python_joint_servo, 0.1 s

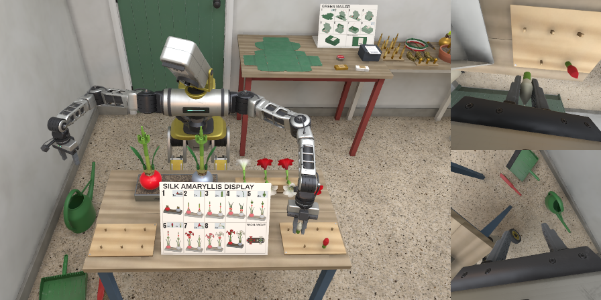R joints 112 122 -104 105 -100 98 10, 191 -585 89, 0 0 -100, -45 -89 0, 64. L joints 100 49 -110 60 102 -65 -1, 605 404 117, 30 -4 -95, 16 99 0, 21. Torso joints 285. Base. Camera 1368 65 1254, -73 4 -68, 3 100 3
right.servo_j([1.950, 2.123, -1.809, 1.825, -1.739, 1.703, 0.182])
right.gripper.move(0.064)
left.servo_j([1.747, 0.859, -1.924, 1.039, 1.783, -1.135, -0.012])
left.gripper.move(0.021)
torso.move(0.285)
base.move(0.000, 0.000, 0.000)

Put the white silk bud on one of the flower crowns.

left.servo_j([1.848, 0.890, -1.885, 1.199, 1.767, -1.238, -0.010])
left.gripper.move(0.000)
